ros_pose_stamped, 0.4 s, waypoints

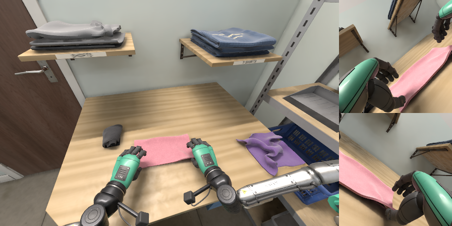R 397 -181 842, 61 2 -79, 79 4 61, 42, tips 15 18 125, 21 75 126, 4 76 125, -13 76 121, -28 78 110. L 393 28 854, 56 -27 -78, -71 33 -62, 42, tips 15 -18 125, 21 -75 125, 4 -75 125, -12 -76 122, -28 -78 110. Base. Head -12 36. Camera 129 -18 1329, 73 -17 -66, -21 -98 2
right_pose: {position: {x: 0.3970, y: -0.1806, z: 0.8418}, orientation: {x: 0.653, y: 0.686, z: 0.227, w: 0.226}}
right_gripper: {position: 0.0422}
right_thumb: {thumb_x: 0.0147, thumb_y: 0.0182, thumb_z: 0.1245}
right_index: {index_x: 0.0211, index_y: 0.0753, index_z: 0.1255}
right_middle: {middle_x: 0.0041, middle_y: 0.0755, middle_z: 0.1255}
right_ring: {ring_x: -0.0127, ring_y: 0.0760, ring_z: 0.1214}
right_little: {little_x: -0.0276, little_y: 0.0778, little_z: 0.1095}
left_pose: {position: {x: 0.3926, y: 0.0277, z: 0.8540}, orientation: {x: -0.505, y: 0.797, z: -0.279, w: 0.177}}
left_gripper: {position: 0.0422}
left_thumb: {thumb_x: 0.0147, thumb_y: -0.0182, thumb_z: 0.1245}
left_index: {index_x: 0.0209, index_y: -0.0754, index_z: 0.1251}
left_middle: {middle_x: 0.0040, middle_y: -0.0754, middle_z: 0.1254}
left_ring: {ring_x: -0.0125, ring_y: -0.0759, ring_z: 0.1215}
left_little: {little_x: -0.0278, little_y: -0.0778, little_z: 0.1096}
base: {forward: 0.0000, left: 0.0000, turn_left: 0.000}
head: {pan: -0.211, tilt: 0.630}

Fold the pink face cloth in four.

right_pose: {position: {x: 0.3991, y: -0.2815, z: 0.8663}, orientation: {x: 0.554, y: 0.816, z: 0.133, w: 0.098}}
right_gripper: {position: 0.0437}
right_thumb: {thumb_x: 0.0148, thumb_y: 0.0177, thumb_z: 0.1245}
right_index: {index_x: 0.0212, index_y: 0.0767, index_z: 0.1256}
right_middle: {middle_x: 0.0041, middle_y: 0.0762, middle_z: 0.1255}
right_ring: {ring_x: -0.0127, ring_y: 0.0772, ring_z: 0.1214}
right_little: {little_x: -0.0276, little_y: 0.0792, little_z: 0.1095}
left_pose: {position: {x: 0.3994, y: 0.0308, z: 0.9071}, orientation: {x: -0.364, y: 0.910, z: -0.181, w: 0.081}}
left_gripper: {position: 0.0459}
left_thumb: {thumb_x: 0.0149, thumb_y: -0.0153, thumb_z: 0.1245}
left_index: {index_x: 0.0209, index_y: -0.0781, index_z: 0.1254}
left_middle: {middle_x: 0.0039, middle_y: -0.0784, middle_z: 0.1254}
left_ring: {ring_x: -0.0125, ring_y: -0.0783, ring_z: 0.1215}
left_little: {little_x: -0.0279, little_y: -0.0805, little_z: 0.1095}
base: {forward: -0.0001, left: -0.0002, turn_left: 0.000}
